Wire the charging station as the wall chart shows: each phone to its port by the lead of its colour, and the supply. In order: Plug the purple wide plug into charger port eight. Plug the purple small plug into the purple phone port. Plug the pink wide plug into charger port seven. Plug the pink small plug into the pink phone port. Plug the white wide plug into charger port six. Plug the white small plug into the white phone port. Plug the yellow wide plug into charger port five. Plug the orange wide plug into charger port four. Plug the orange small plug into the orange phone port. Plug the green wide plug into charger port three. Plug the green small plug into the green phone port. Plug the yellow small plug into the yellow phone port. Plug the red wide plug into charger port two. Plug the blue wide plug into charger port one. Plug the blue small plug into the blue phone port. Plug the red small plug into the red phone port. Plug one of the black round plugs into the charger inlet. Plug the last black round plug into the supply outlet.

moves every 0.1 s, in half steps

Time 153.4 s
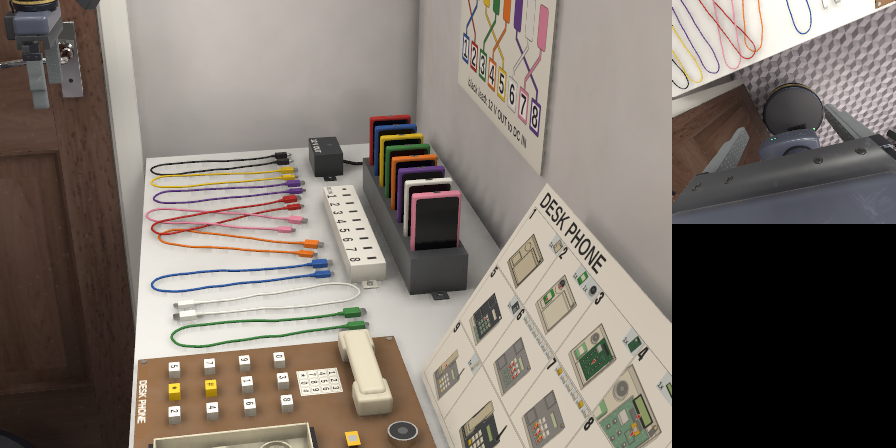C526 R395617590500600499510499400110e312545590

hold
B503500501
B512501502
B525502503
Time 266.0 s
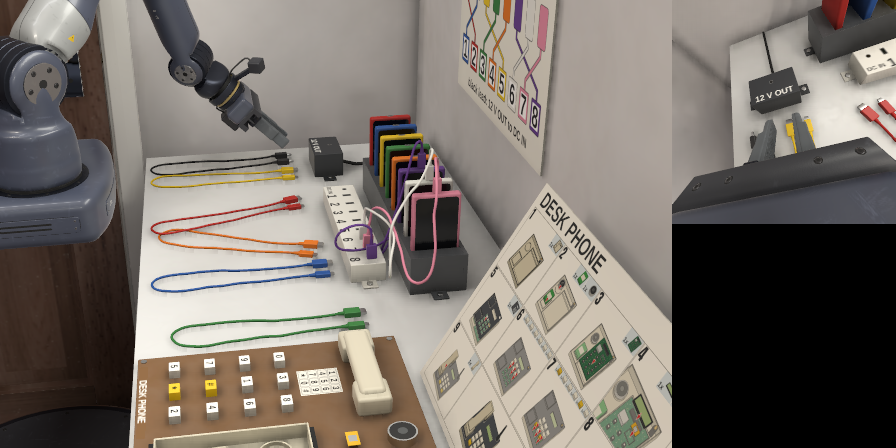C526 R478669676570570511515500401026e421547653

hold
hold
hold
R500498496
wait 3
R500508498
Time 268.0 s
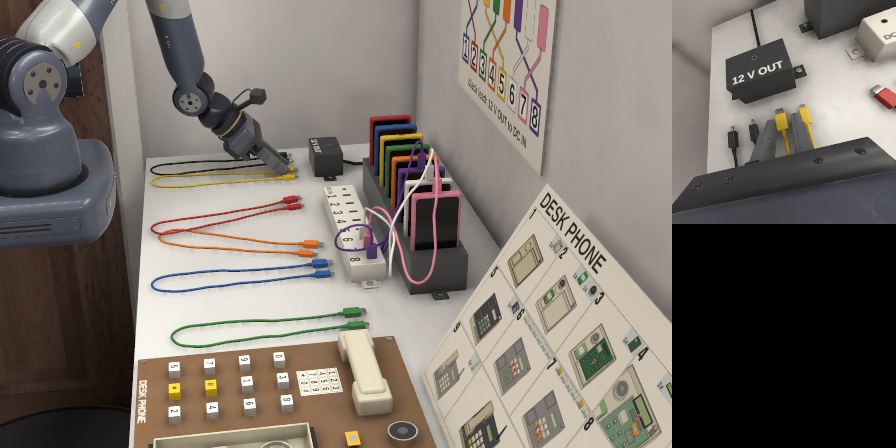C526 R479684675570571510514500401023e429559661

hold
hold
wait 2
R500488502
R500470500502498500500
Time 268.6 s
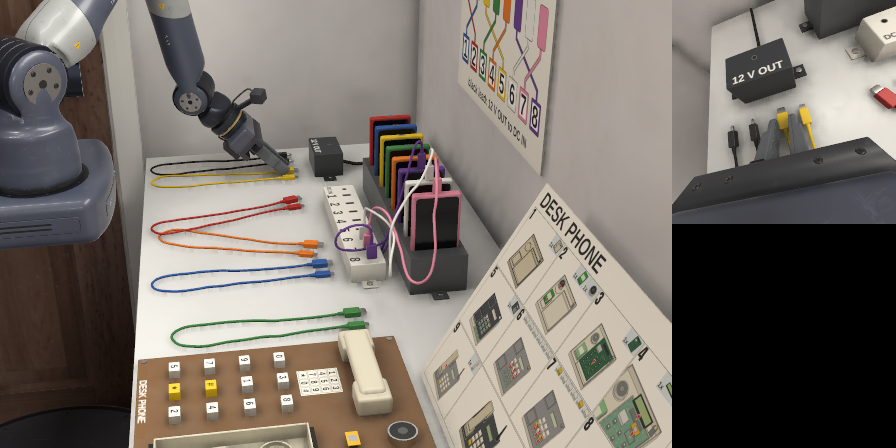C526 R478684675570571509514499401015e428558660

R506440490504496500500
R511422477504490502500
R522428459496474510500
R528448447489462517500
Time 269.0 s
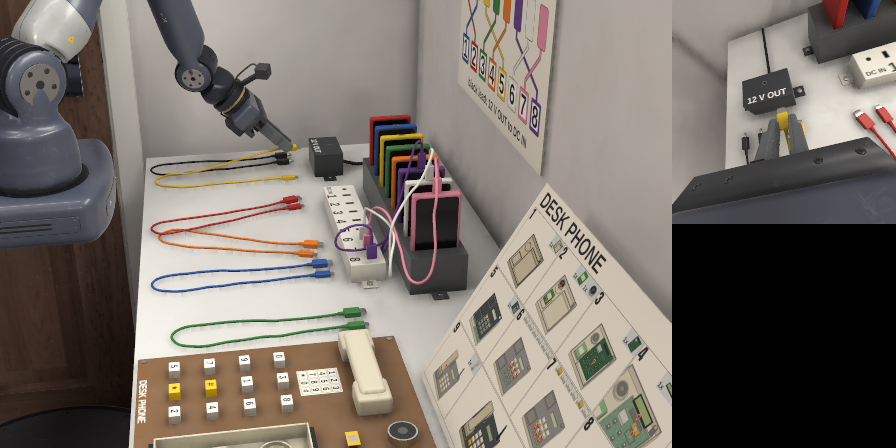C526 R481669671566573517524501403015e425545646

R528470447485460519500
R522484451483464517500
R520492459483468513500
R518494461482472509500
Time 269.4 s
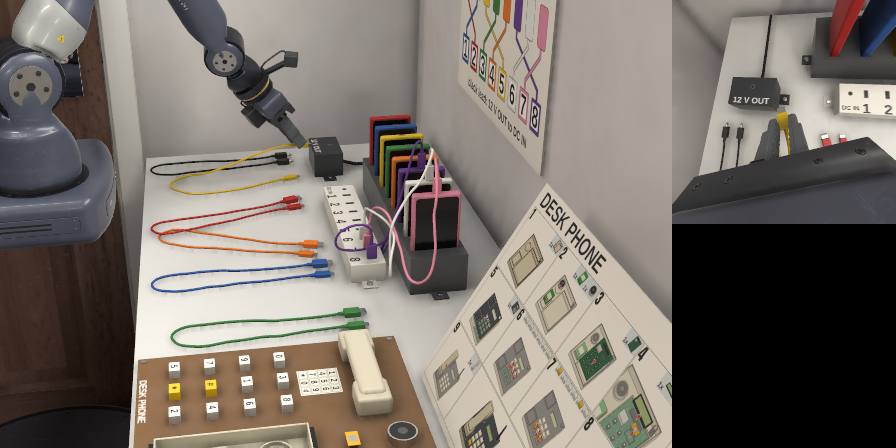C526 R486665662552582523548495412015e426539631

R516496461480474509500
R514496463480474509500
R514498463480472507500
R516498461476472507500
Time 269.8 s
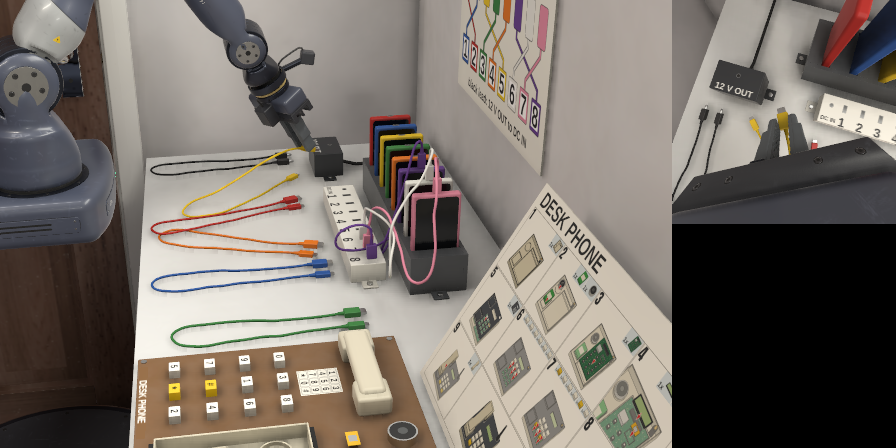C526 R490664653541589520567486428015e428538626

R518496457470468509500
R518494453466466510500
R520494449462464510500
R522494449458464512500
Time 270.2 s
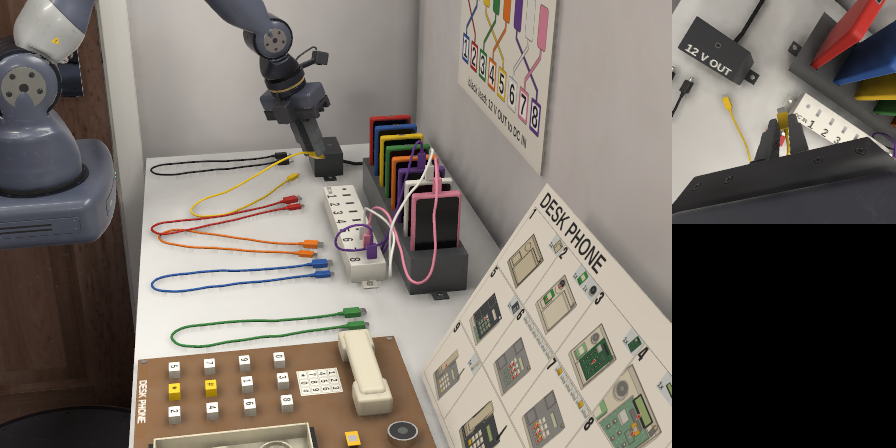C526 R494664643530595506585476452015e430539623

R522494447454464512500
R522492447452466512500
R520494449452468512500
R520494449451470512500
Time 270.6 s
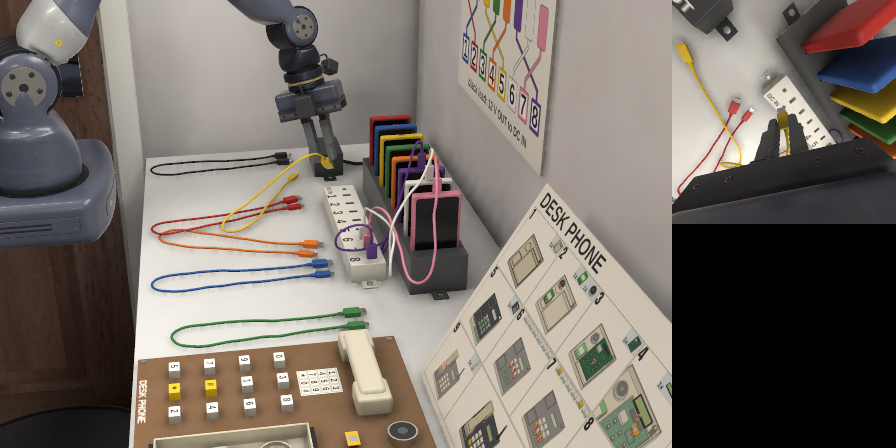C526 R499662632523595480595474485015e434542625

R518496451451472514500
R518498451451474514500
R520500447449478514500
R519502443449480514500
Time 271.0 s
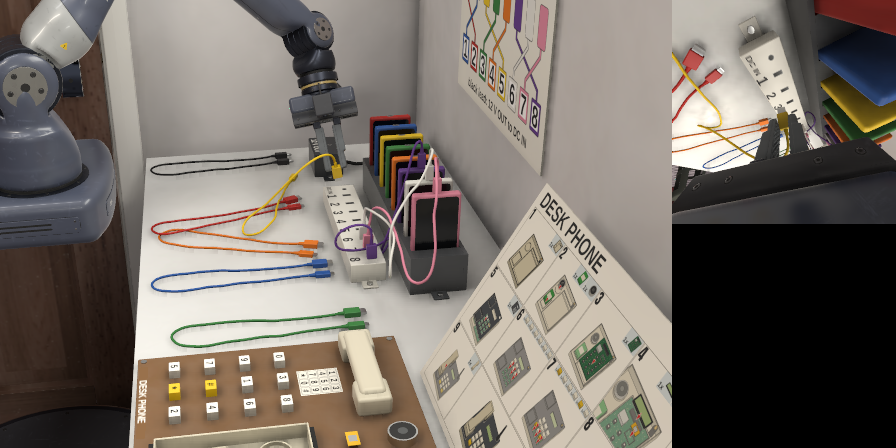C526 R504662621519584449598485513015e440549630

R519510441458488512500
R521518437468496509500
R519524441482502507500
R514526451
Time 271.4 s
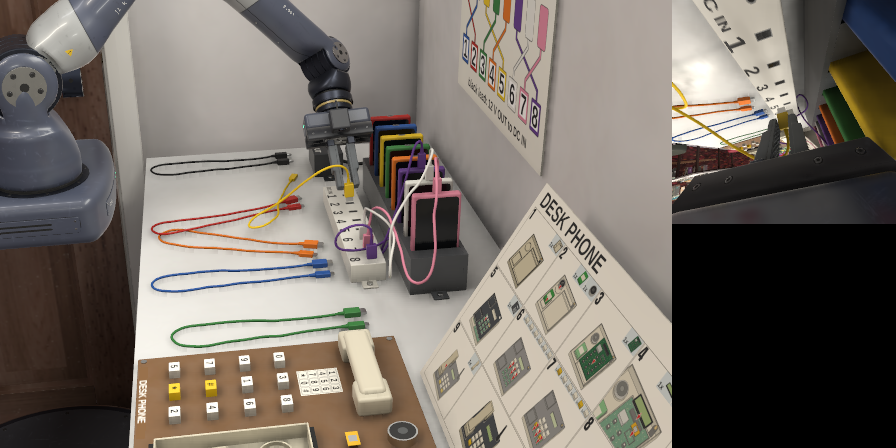C526 R509665608516571432598497519015e449558630

R509520468498502500500
R505512480
R502504490
hold
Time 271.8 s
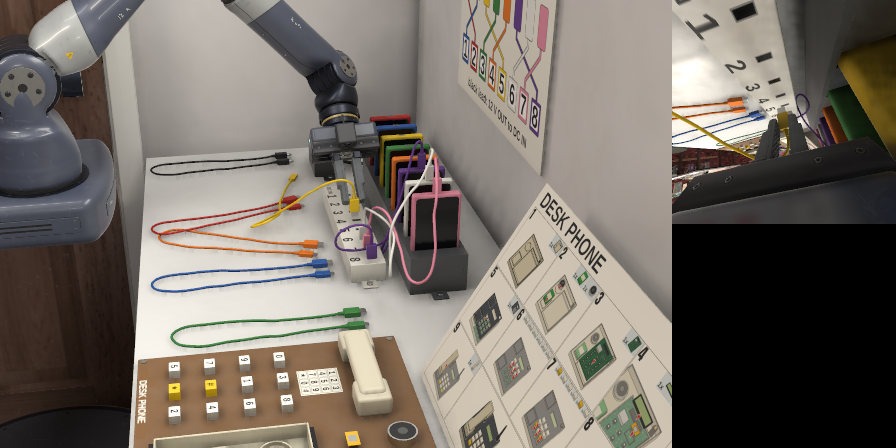C526 R511668603515570431598497518015e451561628

hold
hold
hold
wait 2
R496500500
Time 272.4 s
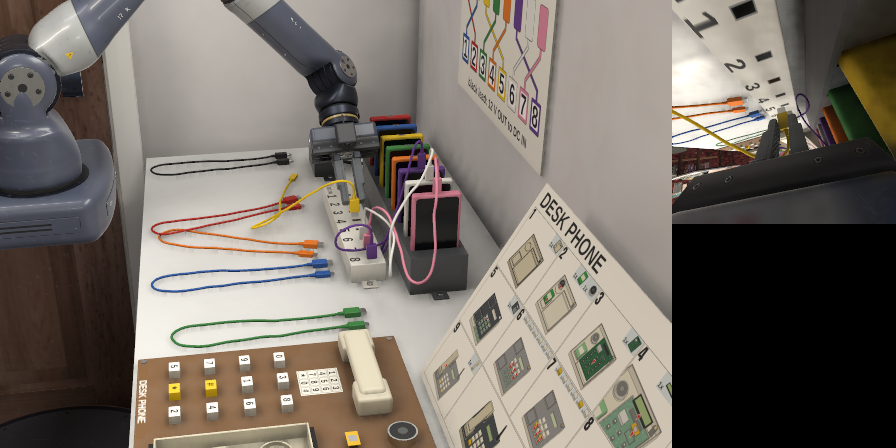C526 R510668603515571431598497519015e451561628

hold
hold
hold
hold
R500498496
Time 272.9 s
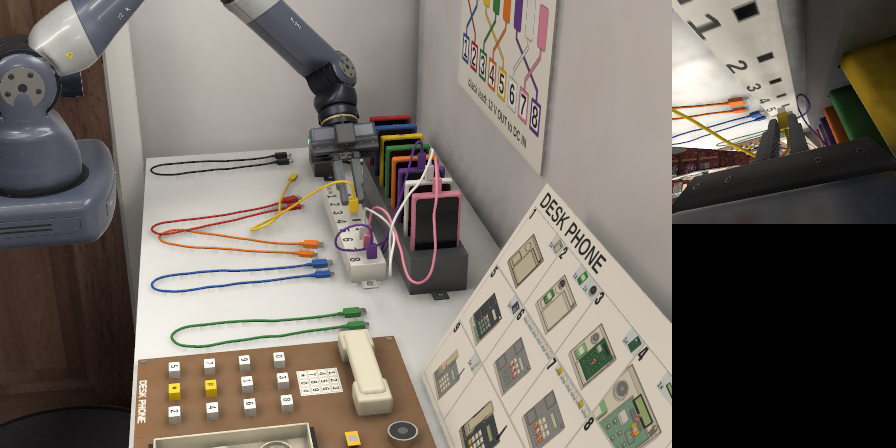C526 R510669603515571431598497519015e451561628

R502498492
R504498490
R504500490
R503500488
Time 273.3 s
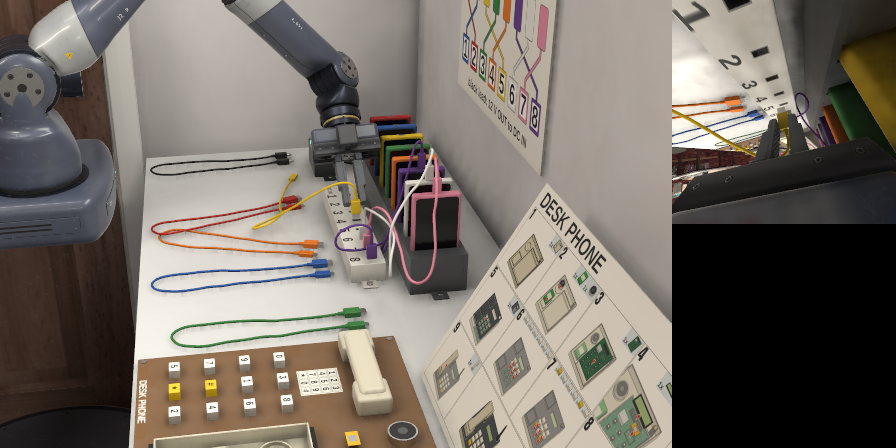C526 R511669601515571431598497518015e452561627

R503498488
R504498490
R502500490500500498500
R502504490
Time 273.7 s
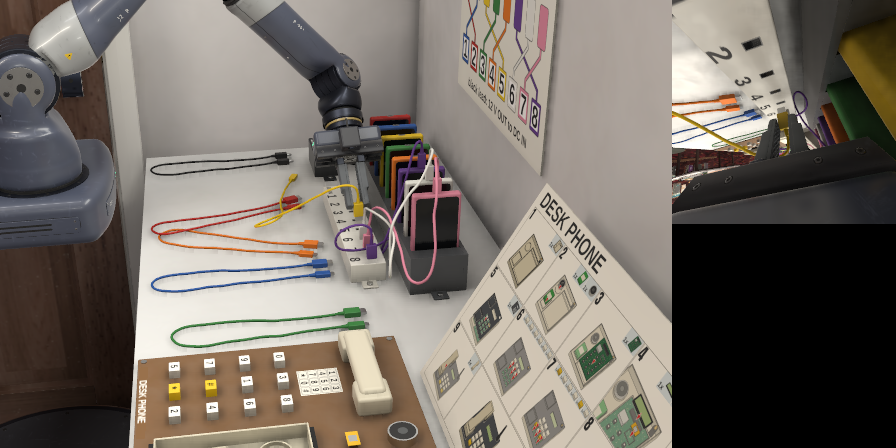C526 R512669599515570431598497519015e452561626

R502506492
R502508494
R500508498
R498508498
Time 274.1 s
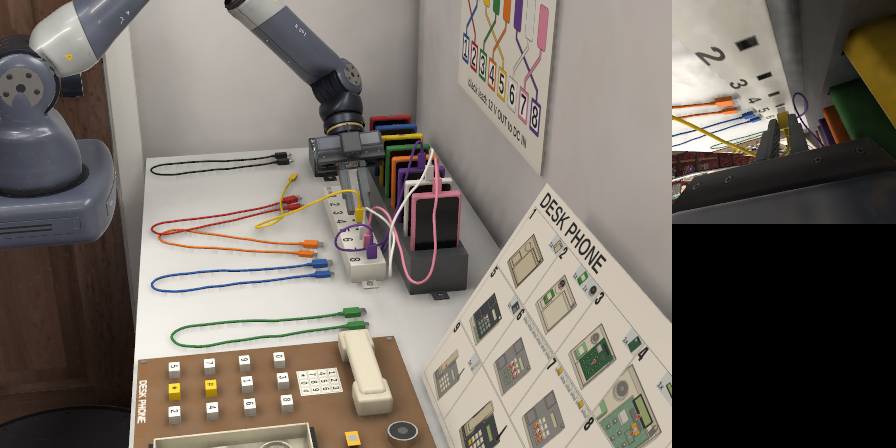C526 R513671598516570431598496518015e453562626

R498510500
R498510498
R498510500
R498512500
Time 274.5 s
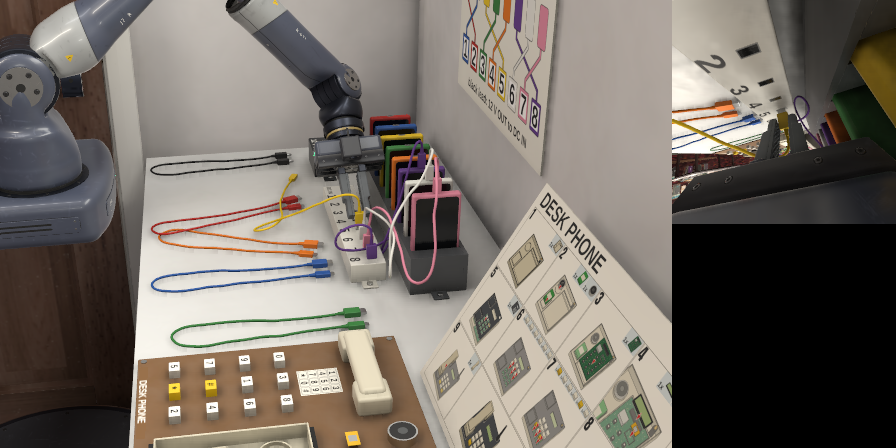C526 R513672598516570430598496519015e454564626

R498516500
R498518500
R498520500
R498516500
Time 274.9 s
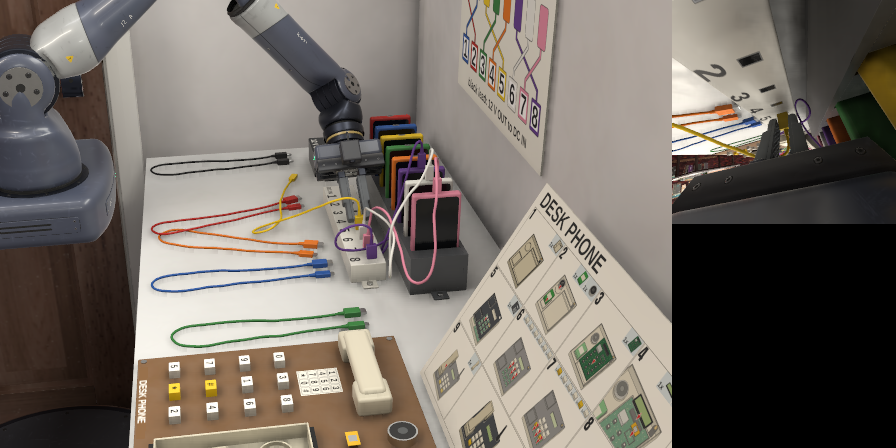C526 R513674598516569430598496518015e455565627

hold
hold
R498506500504500500500
R498498498502500500510
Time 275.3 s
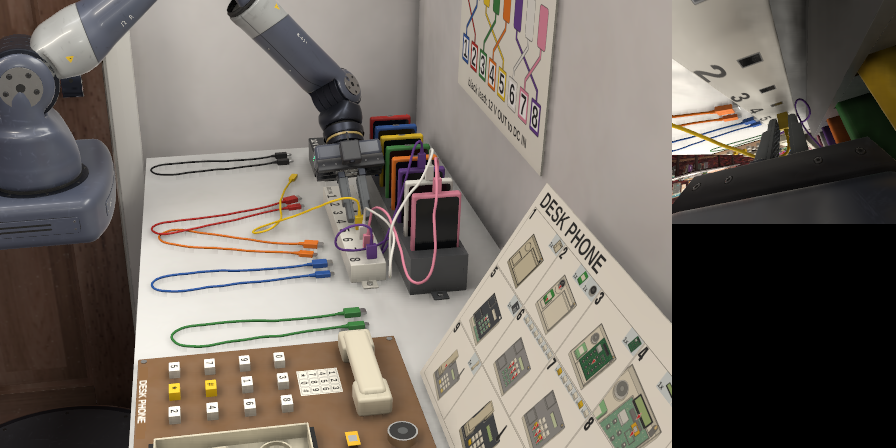C526 R513674598516569429598496518015e455565627

hold
hold
hold
R500498500
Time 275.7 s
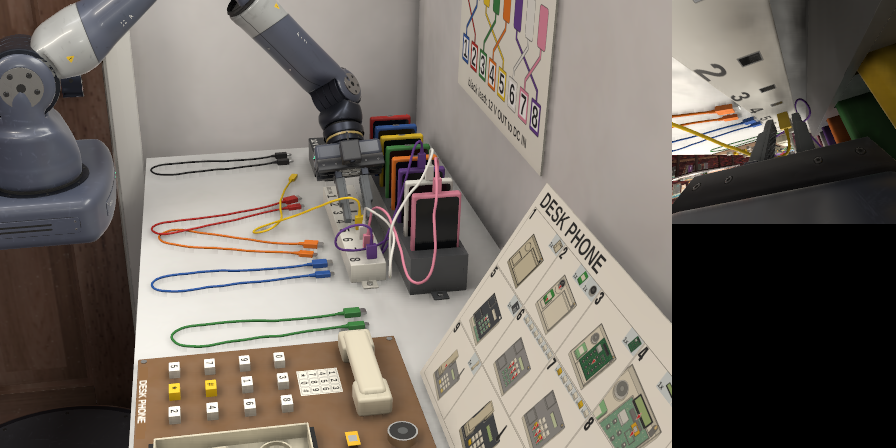C526 R513674598516569430598496518025e455565627

hold
hold
hold
R492488508
R489474519
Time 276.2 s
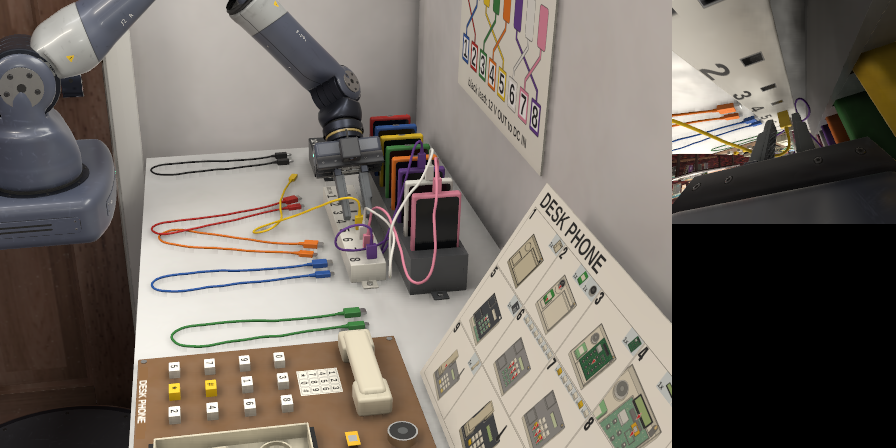C526 R512672600516569430598496518025e454564627

R485448533502502498500
R482426539506506494500
R484420535519516485500
R489428523531528477500
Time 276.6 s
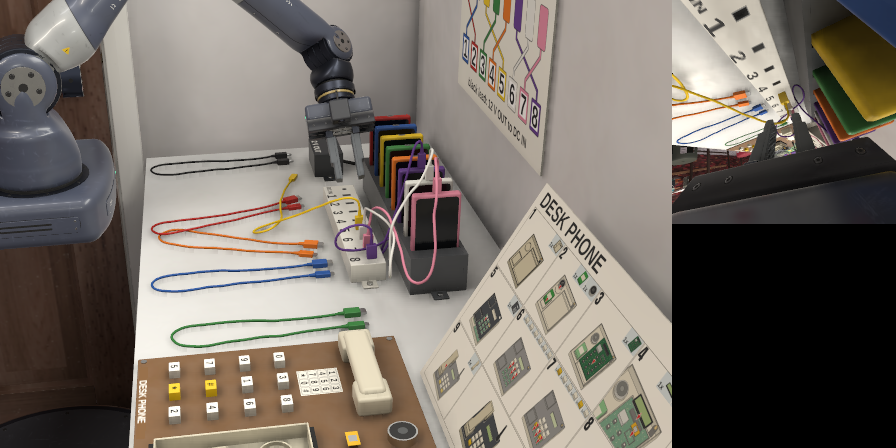C526 R509657607516575436599487509025e446554628

R495436512535534472500
R494444510537536470500
R494448506539536470500
R488450501539536470500
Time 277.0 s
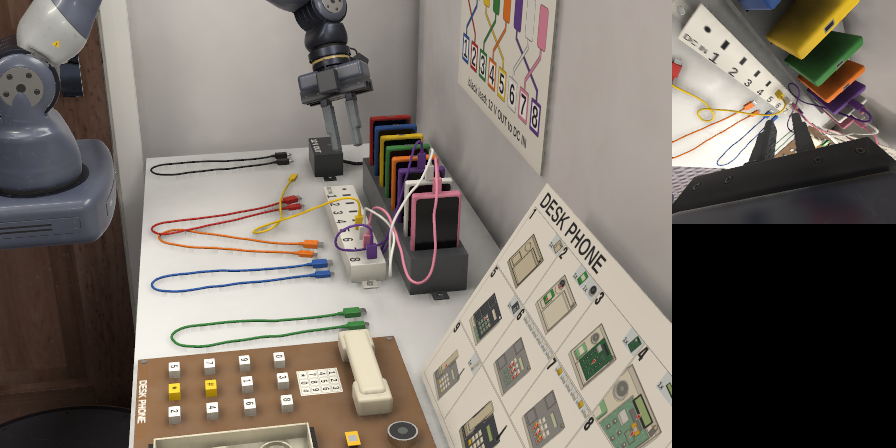C526 R508645609519587454591467477025e435542621

R478458493539536470500
R467468487539536470500
R461486482539536470500
R459502478539536470500
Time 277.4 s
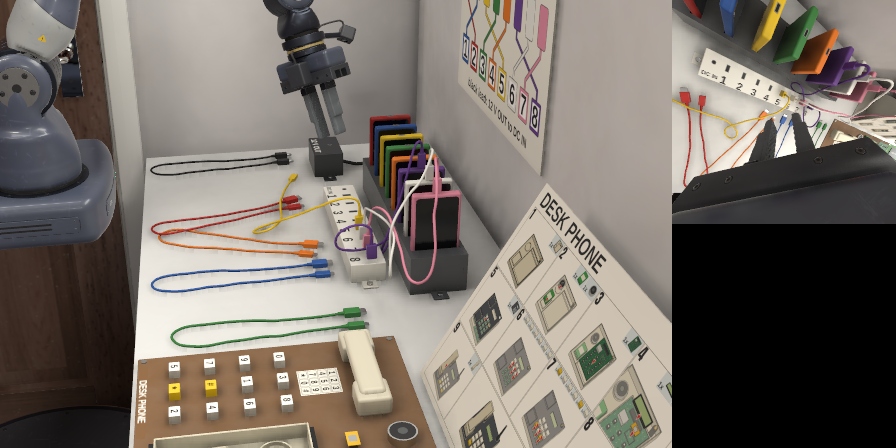C526 R501641606530592474571460443025e421532613

R461514478537534470500
R461520478537534470500
R465522480535532472500
R471524481533530474500
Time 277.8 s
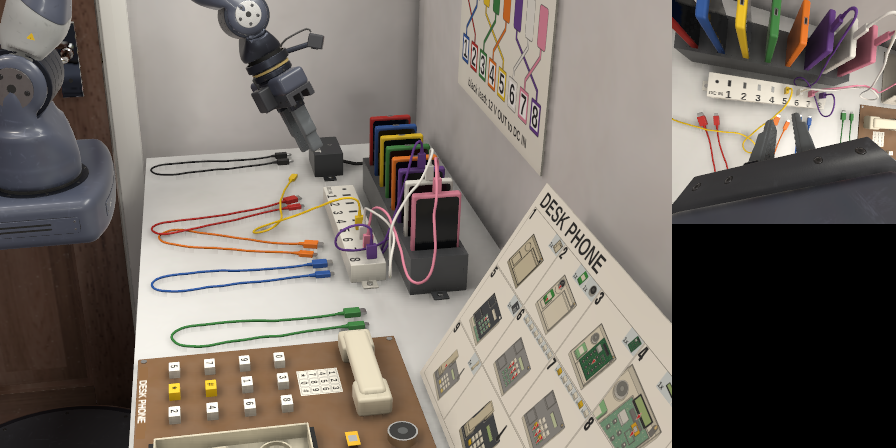C526 R494645603543589488549465420025e413529607

R477524483529528477500
R481522487525524481500
R483524489525522481500
R486526491523522481500
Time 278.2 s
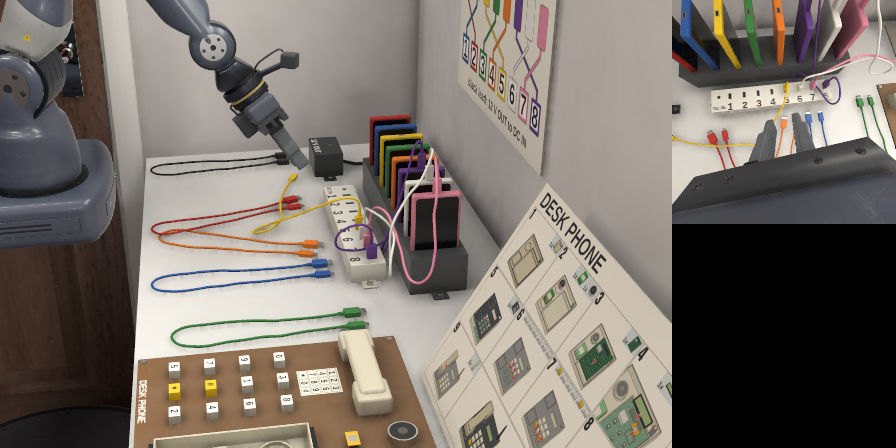C526 R489651599557582497524479405025e413529604

R488528491523522481500
R490534490525522481500
R492544492525522481500
R492554492521522481500
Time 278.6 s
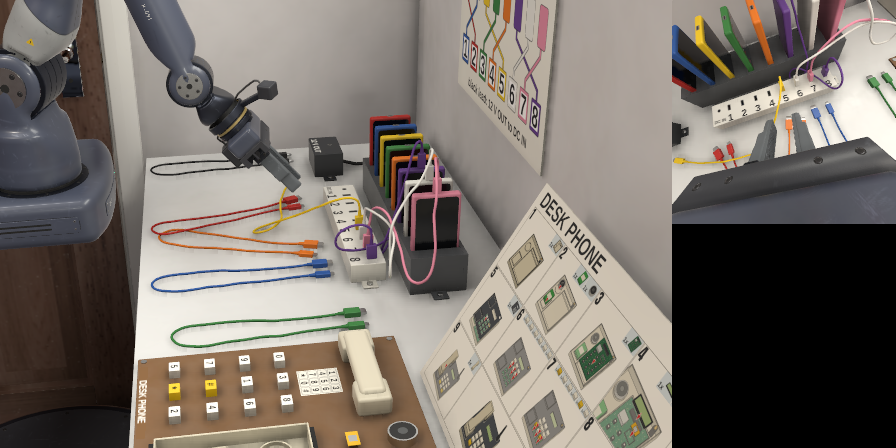C526 R487658598567574501508494401025e423533601

R494558494513514487500
R498556496506506494500
R500542498502502498500
R500524500
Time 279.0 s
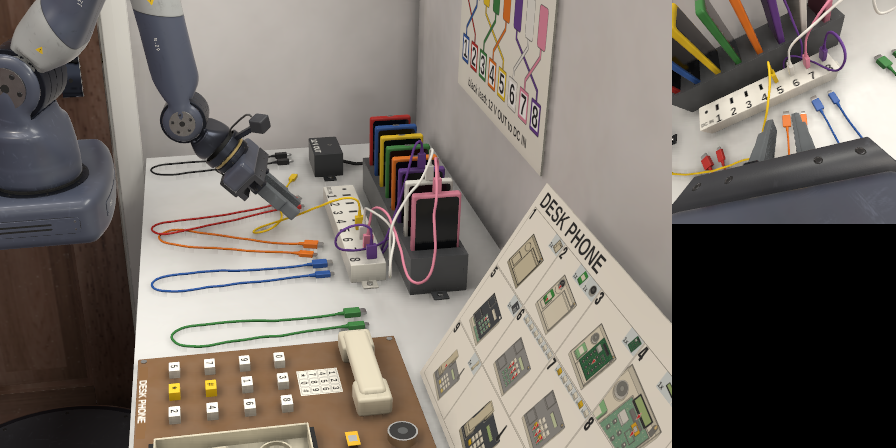C526 R487670597571570501501500400025e438544598

R498510500
R498502500
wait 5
R500500500
hold
hold
R500498500
hold
R502504500500502500500
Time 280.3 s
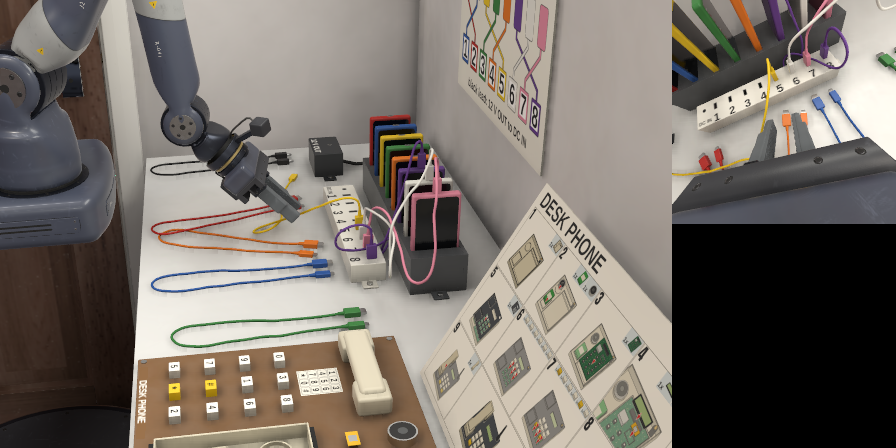C526 R487670598571570501501500400025e440545598

R508510502500504500500
R514520503500508500500
R520530503502514500500
R520536501502516502500
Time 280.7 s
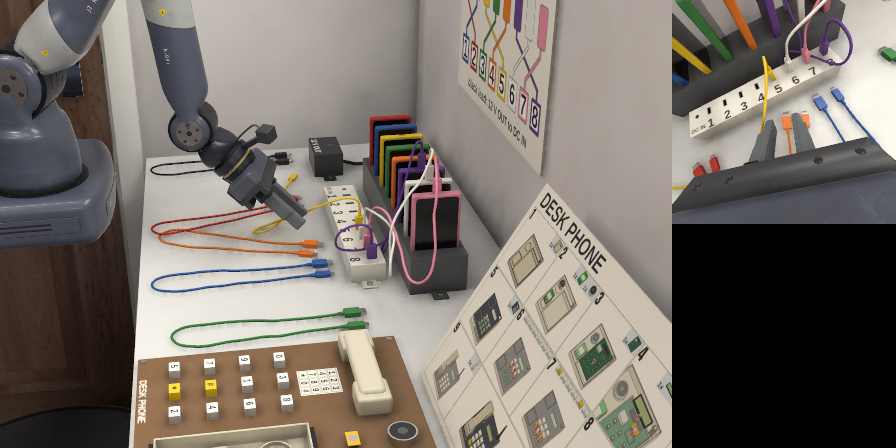C526 R490675598571570496495500400025e445549601

R516538501500514502500
R508534500500510500500
R504528500
R500520498
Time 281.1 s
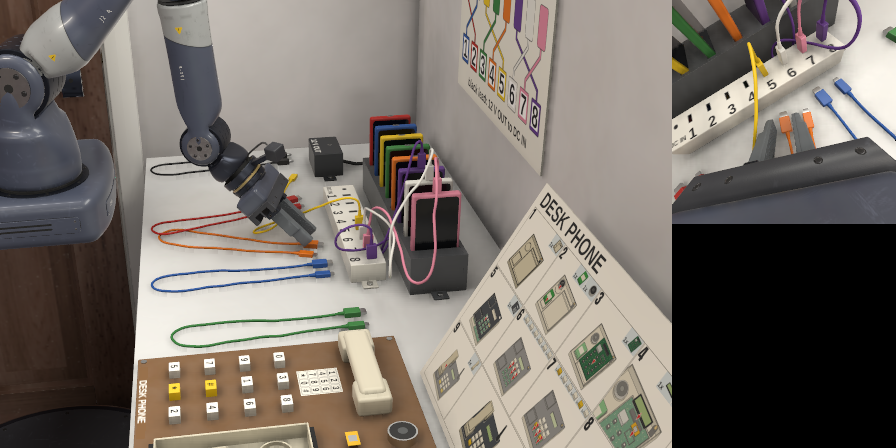C526 R492682598570571491487501401025e452556604

R498514500
R498506500
hold
R498502500500500500475
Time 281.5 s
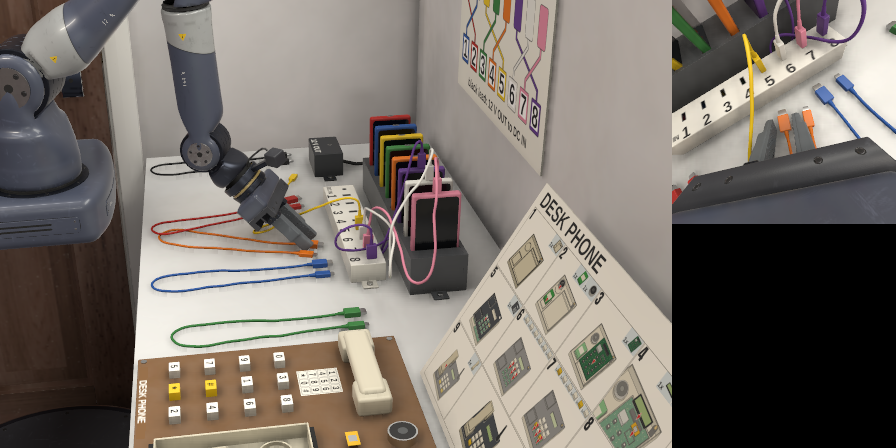C526 R492684598570570491487501401025e453558604

hold
hold
hold
hold
hold
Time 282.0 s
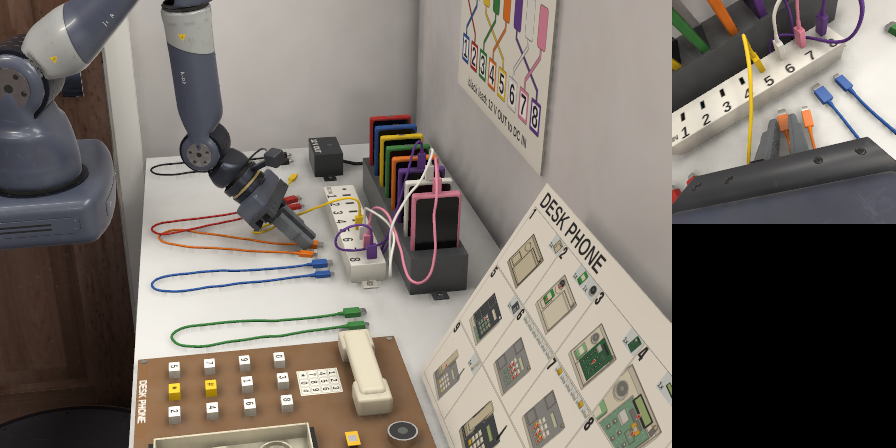C526 R492684598570570491487500401015e453558604

R492490500
R484472499500498502500
R474446495496494504500
R468428495492486508500
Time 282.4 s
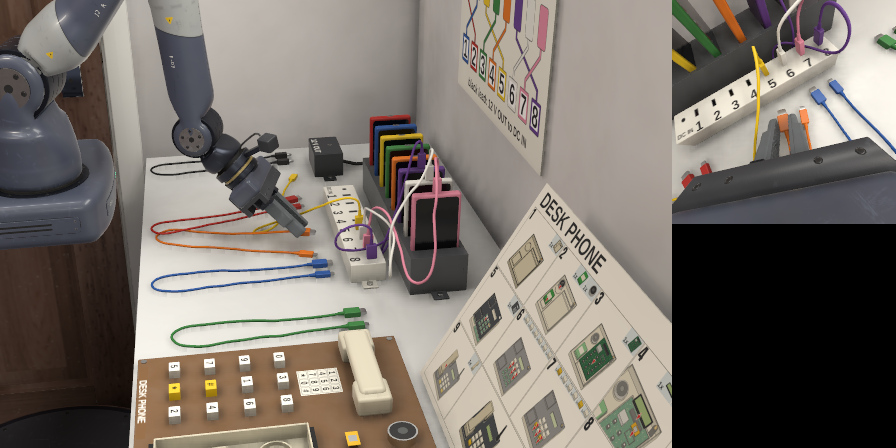C526 R488676598569572492490498400015e447552603

R474428497487472517500
R482438501479460523500
R490452500475458523500
R496460502477462519500
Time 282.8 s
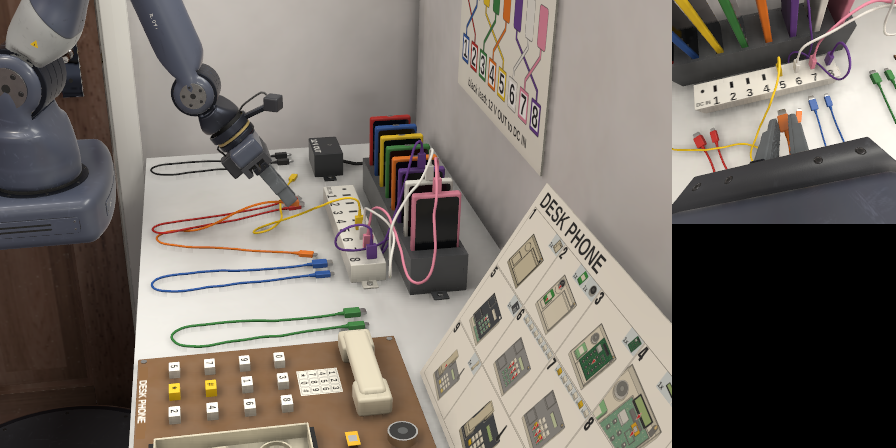C526 R485664598559581498520483403015e428536601

R500470506479468515500
R504476510481470513500
R507480512481472513500
R510484510481474513500
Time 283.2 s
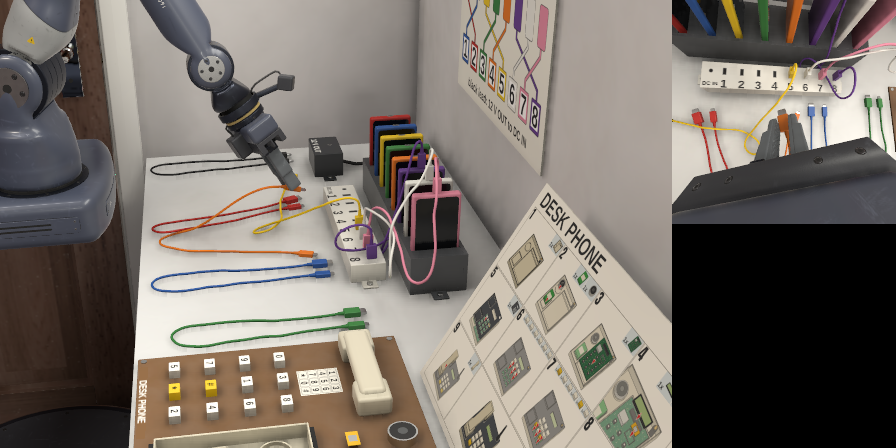C526 R486659600551586497543472414015e421532603

R511486512483474513500
R511488516481472513500
R513490515479470515500
R517494517475468517500
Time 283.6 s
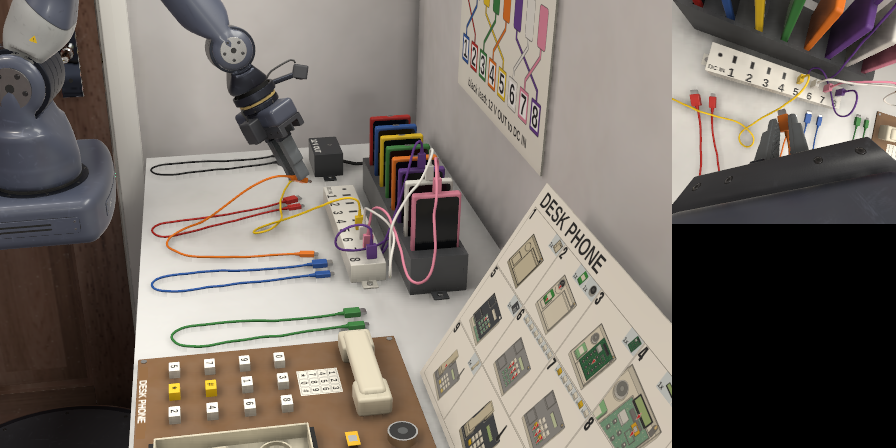C526 R489657603542591493563465431015e419531606

R519496517471466519500
R519496517469464519500
R519496519465462522500
R521498519463462524500
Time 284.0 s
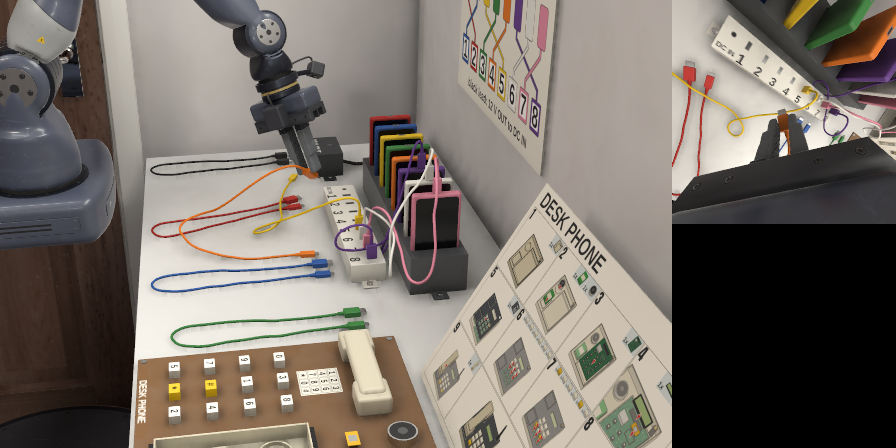C526 R493656607531593480584463461015e423534611

R523498519459464526500
R523498517459466524500
R523500515457468524500
R523502513455470526500
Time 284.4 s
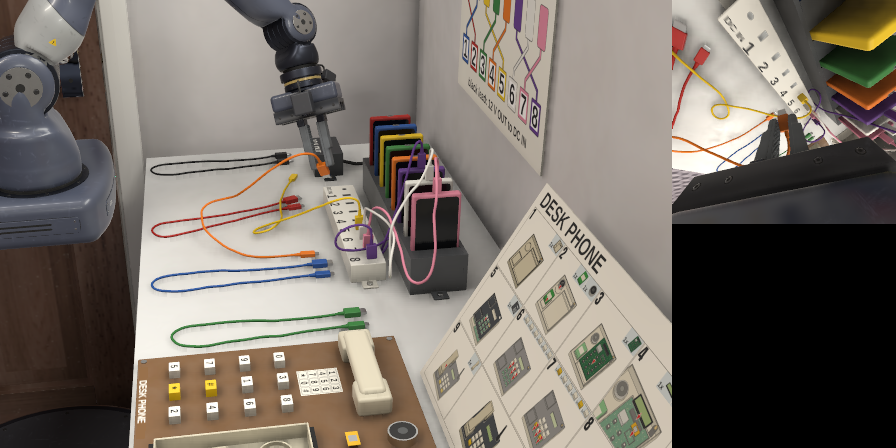C526 R498656610522589460595472490015e431539619

R525506515455472526500
R529510513455474524500
R530522509461482520500
R530536505469488517500
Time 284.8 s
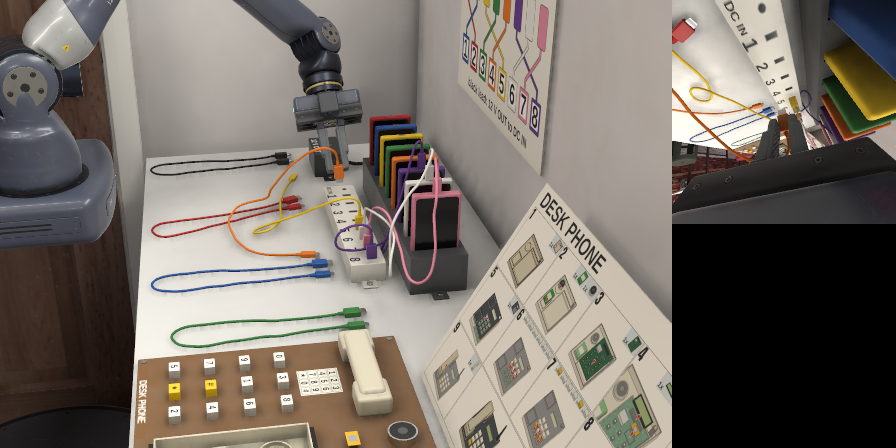C526 R504658613516576437599491515015e442551630

R524546497482494511500
R516546491494498502500
R510534490
R506520492
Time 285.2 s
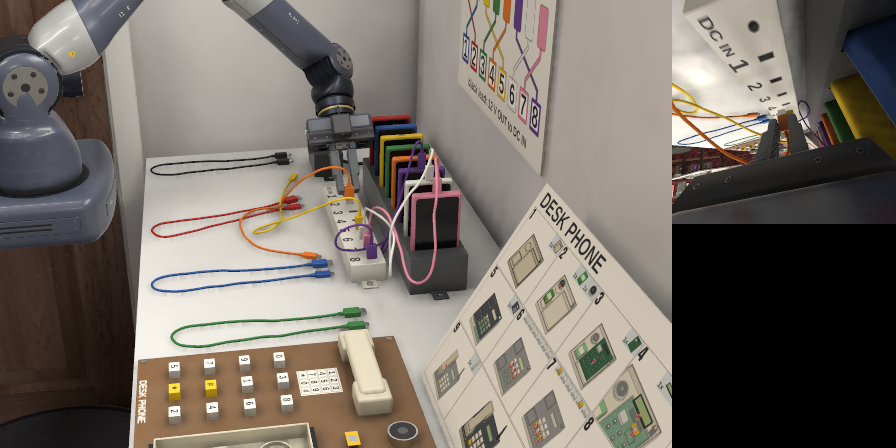C526 R509668612515571431598497518015e450561633

R500508496
R498502498
hold
hold
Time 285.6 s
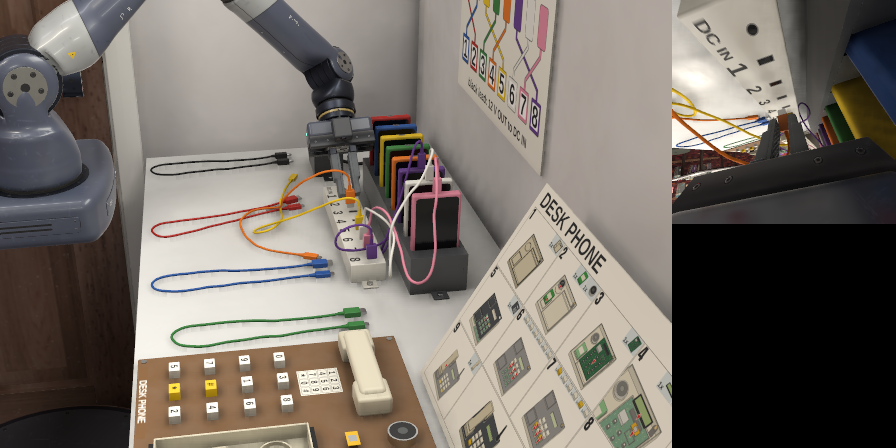C526 R509669612515571431598497518015e450562633

hold
hold
R498498498
hold
